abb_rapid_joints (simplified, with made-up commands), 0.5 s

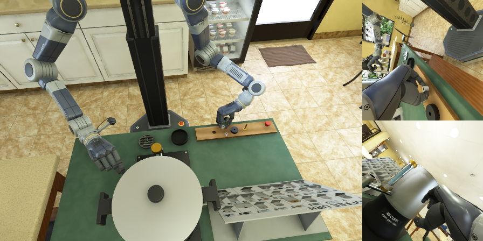R joints 63 43 -107 80 27 19 5, 569 -81 186, 68 41 -61, 40 50 77, 27, tips 15 18 124, 15 76 125, 6 43 74, -10 40 66, -22 39 60. L joints 106 22 -72 74 62 -99 -152, 322 360 32, 44 -11 -89, 25 97 0, 5, tips 15 -32 124, 15 -61 125, 6 -43 74, -10 -40 66, -22 -39 60. Torso joints 649. Base. Camera 830 113 807, -59 4 -81, 10 100 -2
T_ROB_R: MoveAbsJ [62.5,42.6,-107.5,79.9,27.0,18.8,5.1], v10, fine, tool0;
T_ROB_R: g_MoveTo 26.7;
T_ROB_R: Set_thumb [15.1,17.9,124.2];
T_ROB_R: Set_index [14.8,75.6,125.3];
T_ROB_R: Set_middle [6.5,43.4,73.9];
T_ROB_R: Set_ring [-9.9,39.9,65.9];
T_ROB_R: Set_little [-21.6,38.9,59.7];
T_ROB_L: MoveAbsJ [106.3,22.0,-72.0,74.0,62.4,-98.9,-152.0], v10, fine, tool0;
T_ROB_L: g_MoveTo 4.8;
T_ROB_L: Set_thumb [14.9,-32.3,124.2];
T_ROB_L: Set_index [15.5,-60.8,125.3];
T_ROB_L: Set_middle [6.3,-43.4,74.3];
T_ROB_L: Set_ring [-9.8,-40.1,66.1];
T_ROB_L: Set_little [-21.6,-38.7,59.9];
Set_torso [649.3];
Set_base [0.0,0.0,0.0];

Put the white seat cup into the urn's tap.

T_ROB_R: g_MoveTo 26.5;
T_ROB_R: Set_thumb [14.9,17.4,124.2];
T_ROB_R: Set_index [14.6,76.0,125.2];
T_ROB_R: Set_middle [6.5,43.4,73.2];
T_ROB_R: Set_ring [-10.0,39.9,65.7];
T_ROB_R: Set_little [-21.7,39.7,58.9];
T_ROB_L: g_MoveTo 0.0;
T_ROB_L: Set_thumb [15.9,-38.9,122.4];
T_ROB_L: Set_index [16.5,-53.8,123.6];
T_ROB_L: Set_middle [6.3,-43.4,71.8];
T_ROB_L: Set_ring [-9.8,-40.1,63.6];
T_ROB_L: Set_little [-20.6,-39.7,57.9];
Set_base [-0.1,0.0,0.0];
